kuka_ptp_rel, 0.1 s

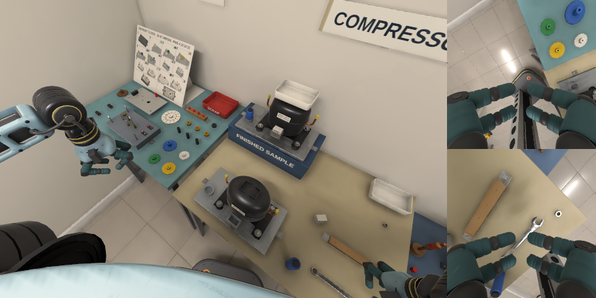R joints 35 108 -91 138 -126 43 30, 194 -378 886, 0 1 -100, -96 -26 -1, 14, tips 19 -15 109, 19 15 109, -19 15 109, -19 -15 109. L joints 115 104 -119 131 -98 91 -22, 317 387 1037, 0 0 -100, 63 -77 0, 14, tips 19 15 109, 19 -15 109, -19 -15 109, -19 15 109. Torso joints 802. Base. Camera 123 17 1493, 58 13 -80, 22 -97 0

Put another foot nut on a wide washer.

R: PTP_REL {A1 1.19, A2 0.58, A3 -4.71, A4 -2.27, A5 -1.99, A6 -3.48, A7 5.46}
R: GRIP(14.5)
L: GRIP(14.0)
